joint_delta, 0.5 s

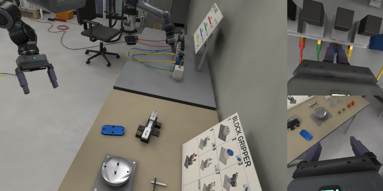R joints 9 113 -39 133 -25 -39 -57, 415 -508 1081, 64 -31 -70, -26 -95 18, 94. L joints 40 55 -41 51 -50 -20 -100, 581 618 881, 41 13 -90, 31 -95 0, 15. Torso joints 507. Base. Camera 980 -875 1556, -30 73 -62, 88 46 13

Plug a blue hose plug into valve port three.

L500504501506492499505519 B500500500
